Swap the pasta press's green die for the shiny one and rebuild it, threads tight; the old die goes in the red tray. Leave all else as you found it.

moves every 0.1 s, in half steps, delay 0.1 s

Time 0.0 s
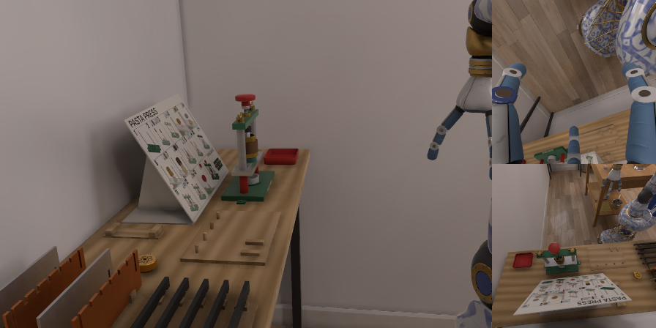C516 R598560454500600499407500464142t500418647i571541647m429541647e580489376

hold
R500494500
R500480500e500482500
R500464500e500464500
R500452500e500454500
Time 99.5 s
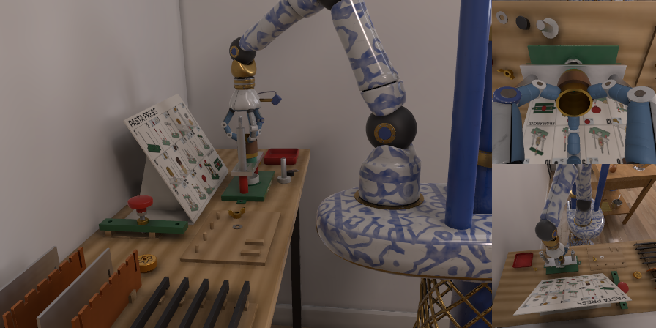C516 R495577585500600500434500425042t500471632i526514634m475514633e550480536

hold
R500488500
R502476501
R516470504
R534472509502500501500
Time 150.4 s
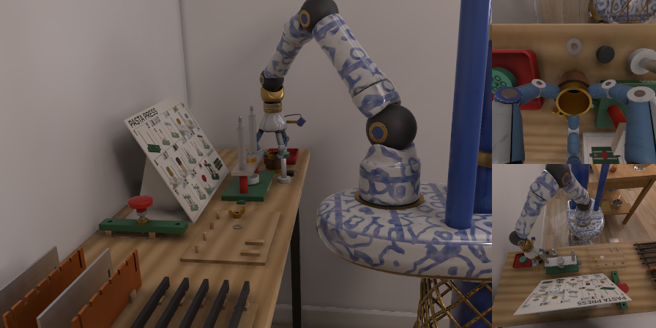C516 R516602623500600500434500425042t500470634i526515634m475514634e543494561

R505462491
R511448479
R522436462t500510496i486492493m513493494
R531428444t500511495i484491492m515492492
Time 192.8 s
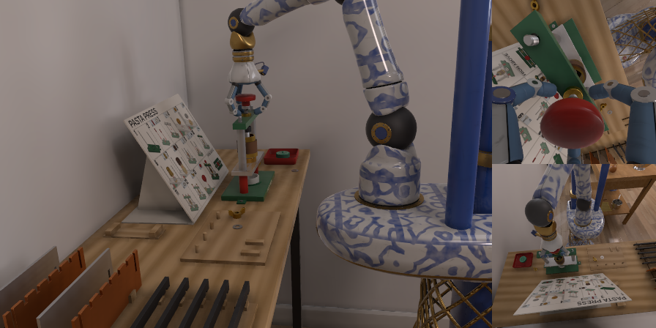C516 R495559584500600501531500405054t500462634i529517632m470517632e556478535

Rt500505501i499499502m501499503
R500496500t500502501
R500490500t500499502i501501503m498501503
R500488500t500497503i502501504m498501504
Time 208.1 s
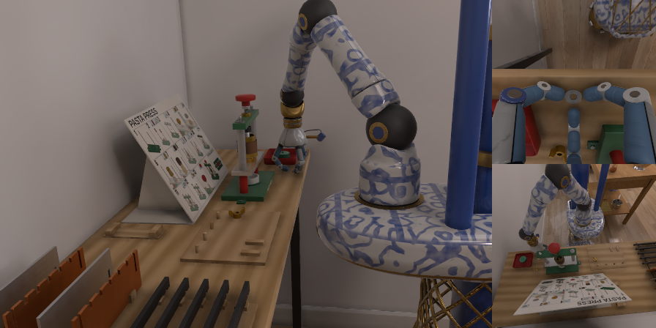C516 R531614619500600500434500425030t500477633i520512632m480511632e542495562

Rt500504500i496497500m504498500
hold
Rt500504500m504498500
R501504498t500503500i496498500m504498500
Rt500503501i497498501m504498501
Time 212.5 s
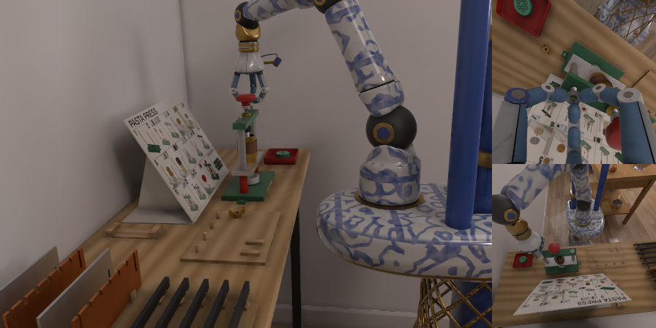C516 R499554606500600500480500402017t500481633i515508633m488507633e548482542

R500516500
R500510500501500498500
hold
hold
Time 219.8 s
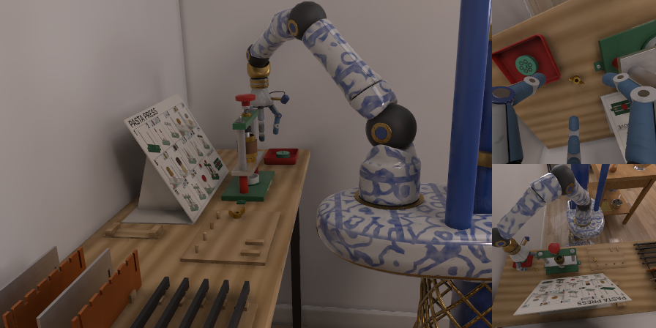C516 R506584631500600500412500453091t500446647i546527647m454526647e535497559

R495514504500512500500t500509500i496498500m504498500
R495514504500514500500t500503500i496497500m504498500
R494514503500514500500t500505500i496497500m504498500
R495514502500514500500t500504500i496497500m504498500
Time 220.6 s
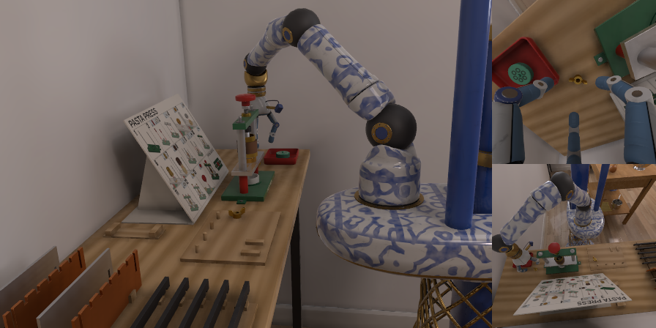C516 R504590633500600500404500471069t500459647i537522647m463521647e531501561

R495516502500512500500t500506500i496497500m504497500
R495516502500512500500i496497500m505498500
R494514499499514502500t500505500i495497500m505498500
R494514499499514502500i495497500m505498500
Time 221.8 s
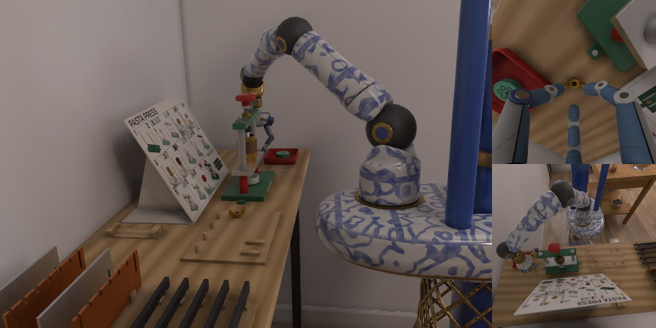C516 R501599633500600500400500493035t500475646i522513646m478513645e527506562

Rt500498500
R499510502500496500500i501500500
R496530503500490500500
R496542503500488500500
R497540501500490500500
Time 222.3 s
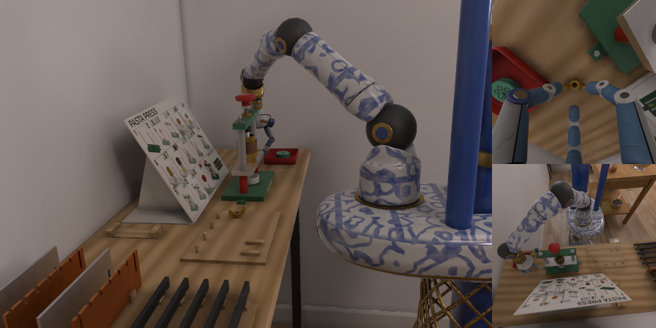C516 R501601633500600500400500490040t500472646i524514647m476514647e527507563

R500532500
R500526500500498500500
R500518500
R500508500
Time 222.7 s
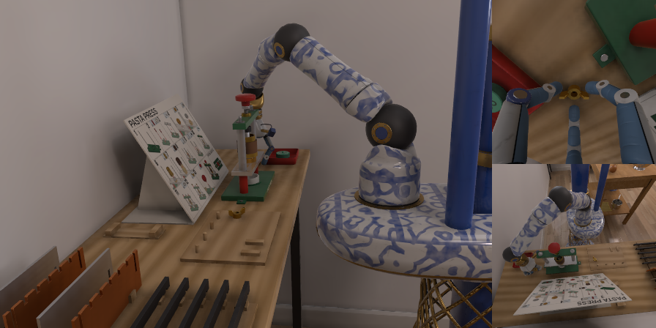C516 R501609633500600500401500486040t500472646i524514647m476514647e526510565

hold
Rt500502500i498499500m502498500
Rt500504500i496498500m504497500
Rt500504500
Rt500504500i496498500m504498500
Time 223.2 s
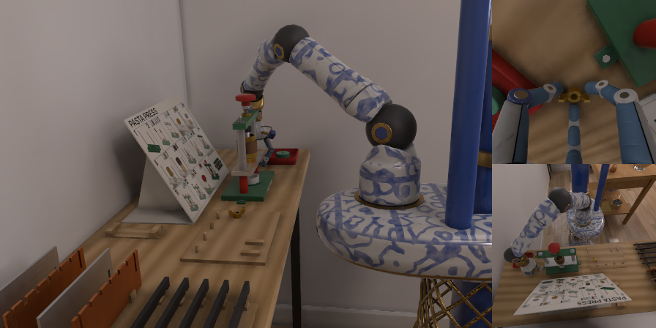C516 R500610633500600500401500485036t500474646i523513646m477513647e526510566

Rt500504500i496498500m504498500
Rt500504500i496498500m504498500
Rt500504500i496498500m504497500
Rt500504500i496498500m504497500
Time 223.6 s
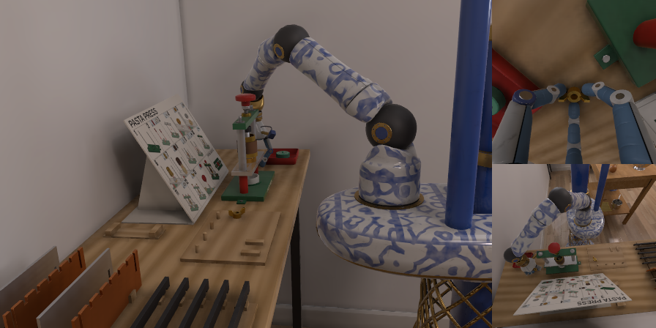C516 R501610633500600500401500485026t500479646i518511646m482510647e526510566

Rt500504500i496498500m504497500
Rt500504500i496497500m505498500
Rt500505500i500499500m501500500
Rt500502499i496498498m505498498
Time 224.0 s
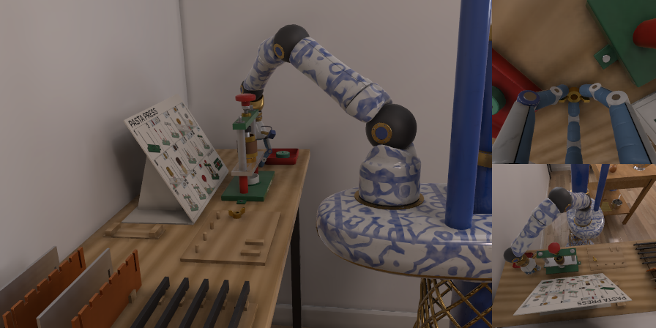C516 R500610633500600500401500485019t500483647i515509647m485508647e526510566

Rt500507497i490495495m511494494
Rt500510494i483492491m517490490
Rt500512494i483492491m517489490
Rm517490490
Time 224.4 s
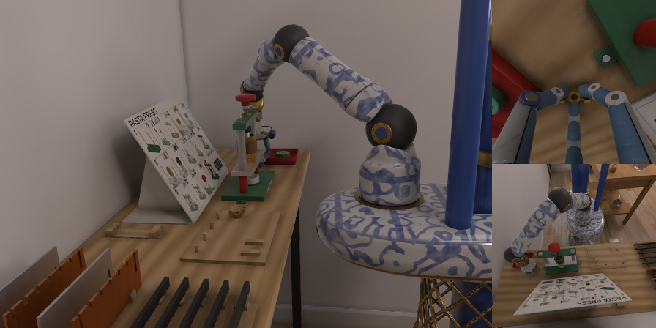C516 R500610633500600500401500485016t500485646i514507646m486508647e526510566

Rt500510495i484493491
hold
hold
R500486500
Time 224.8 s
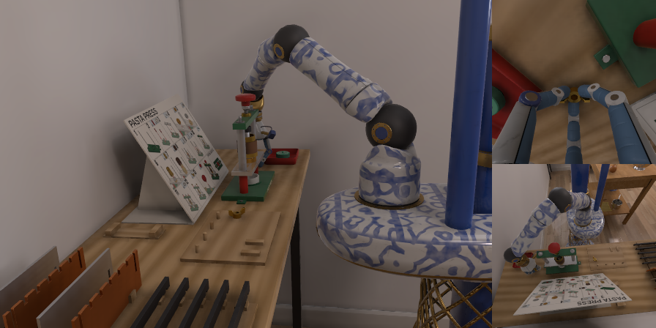C516 R501610633500600500401500485015t500485646i514507646m486508646e526510566

R500472500
R500452500500502500500
R500436500500504500500
R501416498500508500500e509472478
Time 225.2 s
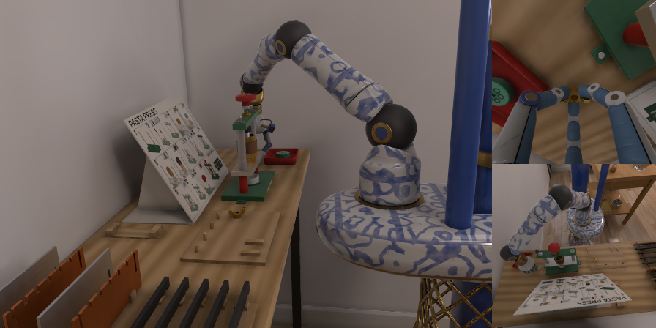C516 R500603633500600500401500486015t500485646i514507646m486507646e527508564

R501402498500512500500
R498394499500514500500
R500394500500514500500i483494491
R500394500500514500500
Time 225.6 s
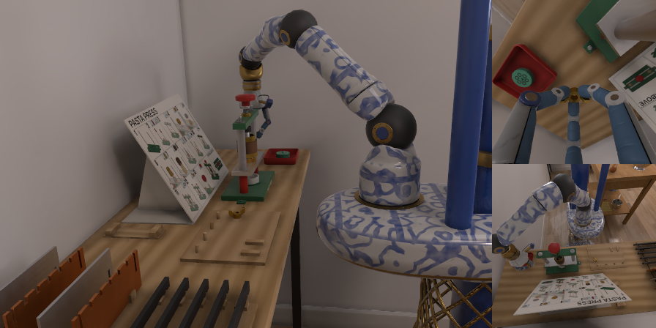C516 R501582633500600500400500495015t500485646i514507646m486507646e530502560

R499396497498514499500
R500400487498514499500
R499406472500514500500
R499420450500514500500
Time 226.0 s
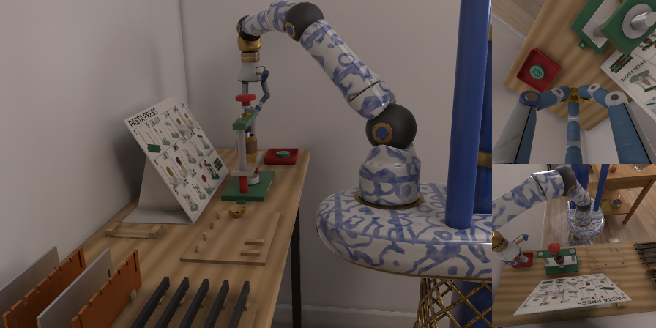C516 R501560631500600500400500505015t500485646i513508646m486507646e533498558

R498440431500514500500
R497460415498514499500e519456429
R496474408498514499500
R496484421498510499500
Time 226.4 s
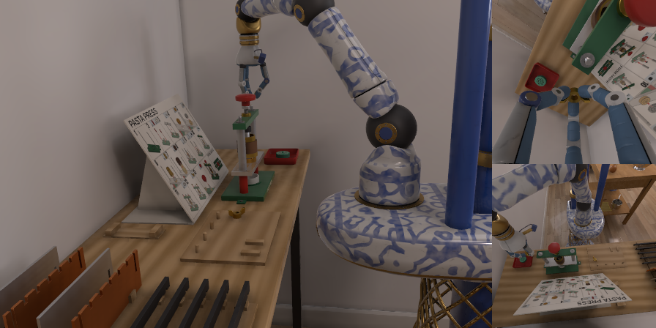C516 R500549616500600501401500516015t500485646i513508646m486507646e537489546

R498490443498506499500
R500494470
R499498488
hold
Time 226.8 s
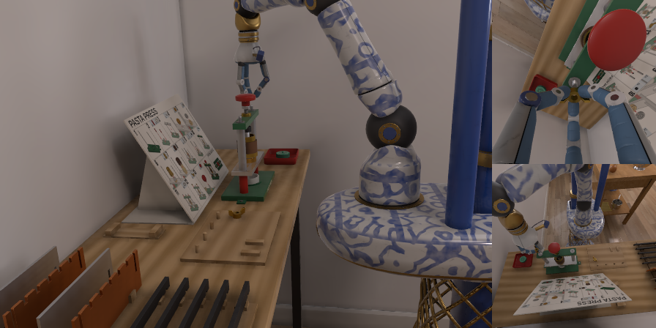C516 R500547606500600500402500520015t500485646i513508646m486507646e542483537

Ri483495491m518492490
R500502500
R499514502
R499524502
R500526500
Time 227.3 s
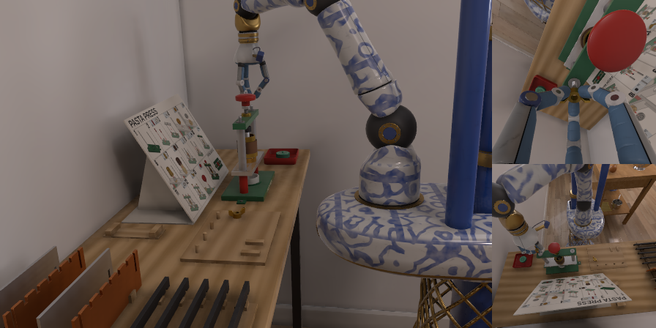C516 R500548606500600500402500520015t500485646i513508646m486508647e542483537

R500518500
R500514500
R500512500
R500508500
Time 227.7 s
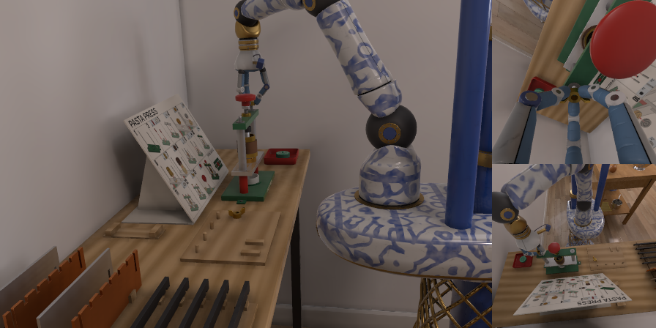C516 R500553606501600500402501520015t500485646i513508646m486508647e541484537

hold
hold
hold
R500502500t500516491i475490484m526487482
R500506500502504501500t500522486i469486477m532483475
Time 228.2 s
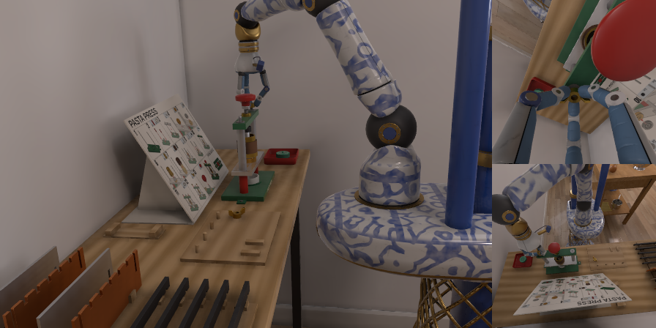C516 R500554606500600500402500520015t500485646i513508646m486508647e541484537

R500506500501516503500
R500500500499528502500i469486477
R500500500498534499500t500521488m532484475
R499500502500536500500t500516491i475489484m526487483
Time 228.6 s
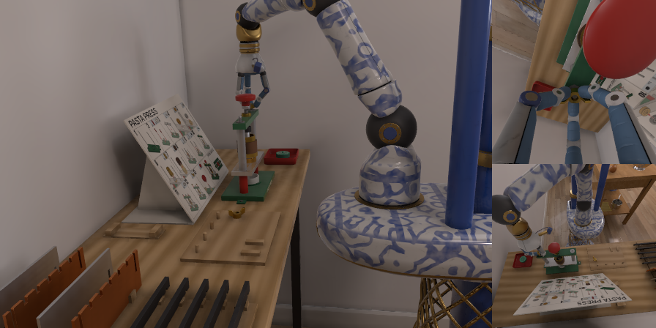C516 R500555606500600500406500533013t500487645i513508646m486507646e541484537

R499500502500536500500t500506498i491496496m509495496
R499500502500536500500t500499500i500501500m499500500
R499500502500536500500i501501500m499500500
R499500502500534500500t500501499i498501500m501500500
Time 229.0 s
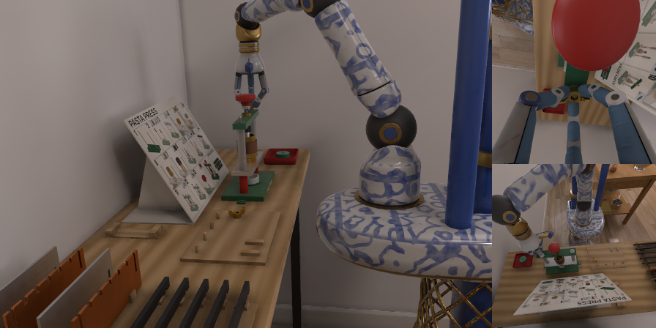C516 R500554606500600500418500557017t500484646i515507646m485508647e540484536

R498498504500534500500t500501499i498501499m501500499
R495498506500536500500t500499499i500503499m499501499
R495498509500536500500t500492500i506507500m492505500
R495498509500536500500t500496500i502506500m495503500
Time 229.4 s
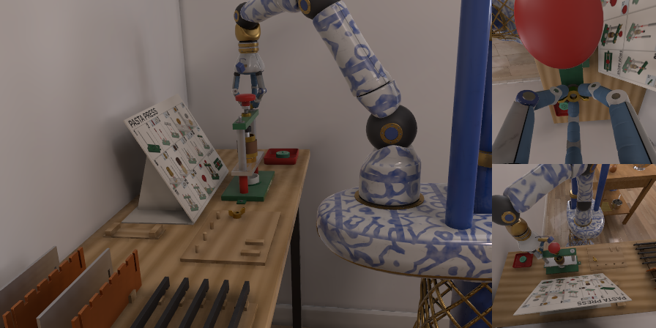C516 R499554606500600500435500576020t500481646i516507646m485508646e539485536

R497498510500536500500t500492500i507509501m493504501
R498498508500536500500t500493500i504508500m497502500e485510499
R500498509500536500500t500488500i509509500m493504501e486508497
R496498507500532500500i506503500m494504500e487508500
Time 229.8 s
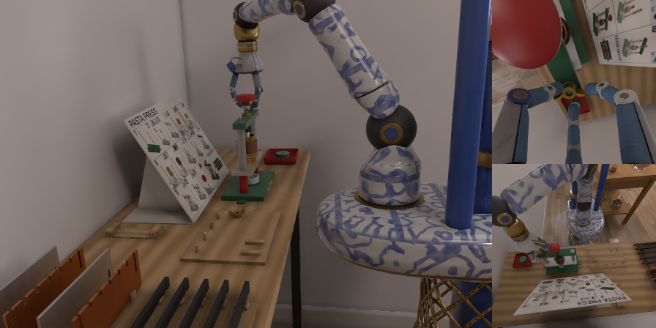C516 R498554608500600500457500590038t500472646i523516646m478512646e536487536

R480500508500520500500t500497500i504500500
R463500510t500502500i500498500
R465502524
R480502539i499499500
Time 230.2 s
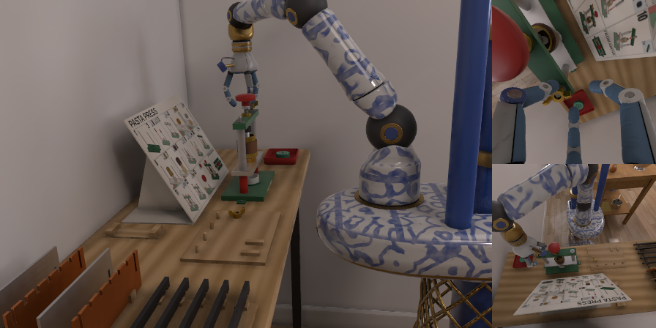C516 R493554610500600500469500595049t500467646i528517646m473516647e532489538

R505502543
R525500538t500501500
R543500522t500502500
R549498501t500502500
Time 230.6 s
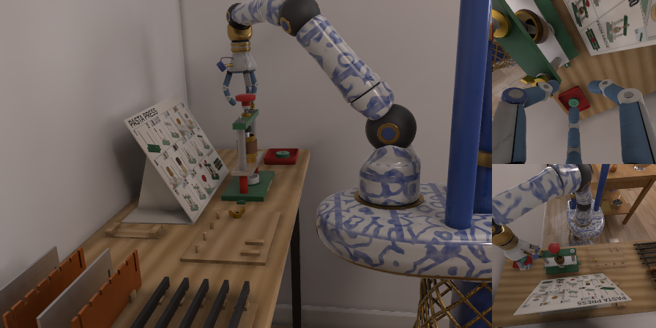C516 R495554618500600500469500595048t500467646i527517646m472516647e529494545

R542498477
R524500458
R499500454t500497501
R476500460
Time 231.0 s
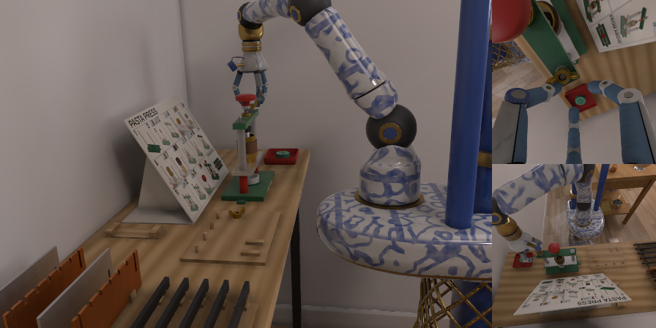C516 R502554613500600500469500595046t500471646i527516646m472516647e534489540

R458500480t500496501
R453500500t500497501
R460502524
R477502540t500501500
